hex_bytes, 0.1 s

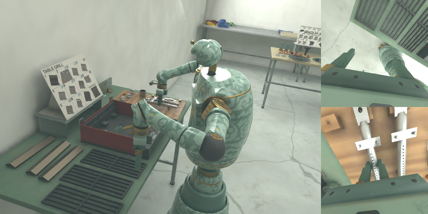R 80 876 1959, 0 100 0, 26 0 97, 21. L -19 688 989, 1 100 0, 2 0 100, 110. Base. Camera 925, 4 42 91, 100 -10 0

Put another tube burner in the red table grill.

8127B4762800800800FFF800800800800800800000800800800
